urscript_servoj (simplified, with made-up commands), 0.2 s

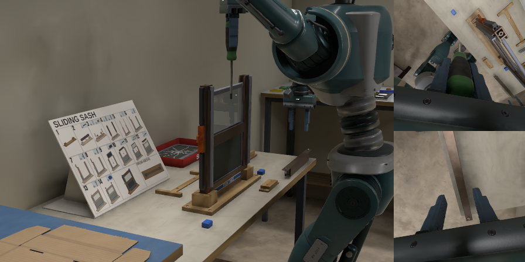R joints 98 102 -125 130 71 -71 -59, 252 -400 154, 0 0 -100, 100 2 -1, 44. L joints 146 52 -103 127 136 -96 110, 267 180 486, 0 0 -100, 59 -81 0, 29. Torso joints 428. Base. Camera -308 1478 558, 45 -87 -21, -89 -46 0
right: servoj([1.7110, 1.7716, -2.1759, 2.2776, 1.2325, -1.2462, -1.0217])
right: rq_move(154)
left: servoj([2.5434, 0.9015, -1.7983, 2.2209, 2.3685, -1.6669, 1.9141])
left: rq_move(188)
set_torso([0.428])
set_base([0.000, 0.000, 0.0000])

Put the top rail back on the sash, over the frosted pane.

right: servoj([1.7100, 1.7700, -2.1785, 2.2765, 1.2303, -1.2430, -1.0196])
left: servoj([2.5439, 0.9015, -1.7977, 2.2200, 2.3693, -1.6675, 1.9140])
left: rq_move(254)
